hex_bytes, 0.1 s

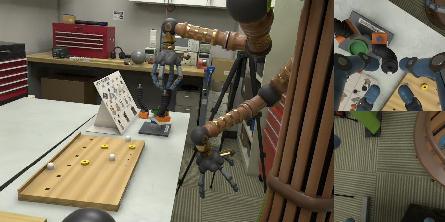R 290 691 1278, 42 85 30, -66 52 -54, 195, tips 0 -110 179, 109 0 179, 0 109 179, -109 0 179. L 15 297 1473, -1 100 1, 92 1 -38, 51, tips 0 35 179, 35 0 179, 0 -36 179, -35 0 179. Base. Camera 1311, 2 28 96, 100 -7 0

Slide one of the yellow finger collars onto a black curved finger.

8008008008008008000008008008008008008008008008008008008007987F07C2800800800CA68007BF7E77A68007DA80085A7E685A8007DA800800800
